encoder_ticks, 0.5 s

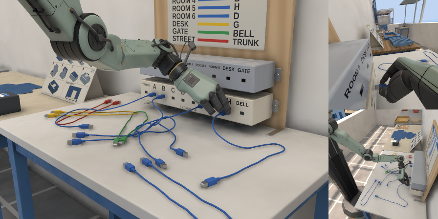R joints -27 36 49 -51 -83 148, 757 131 78, 64 -9 -77, -18 -98 -4, 0, tips 15 45 147, 22 71 150, 8 54 75, -14 52 67. Torso joints 758. Base. Camera 50 -609 366, 53 80 -27, 83 -56 -2
1740,2457,2601,1468,1100,3727,0,15,45,147,22,71,150,8,54,75,-14,52,67,758,0,0,2048

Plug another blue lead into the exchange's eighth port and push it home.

1742,2530,2462,1461,1130,3787,0,23,73,134,28,37,134,8,54,75,-14,52,67,757,0,0,2048
